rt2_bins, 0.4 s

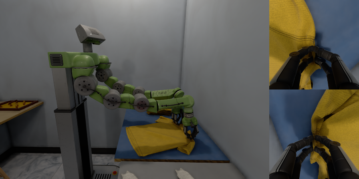R 734 -100 26, 17 0 -98, -98 8 -17, 0, tips 18 -7 147, 18 8 147, -18 5 147, -18 -8 148. L 699 96 22, 7 0 -100, 91 40 6, 0, tips 19 2 145, 18 -6 148, -18 -7 148, -18 8 148. Base. Camera 380 -940 563, -3 97 -24, 100 3 -1

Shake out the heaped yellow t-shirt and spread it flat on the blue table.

0 128 128 128 128 128 128 255 128 128 128 128 128 128 128 128 128 128 128 128 132 129 128 128 125 128 254 128 178 157 128 70 178 128 70 178 128 186 178 128 128 128
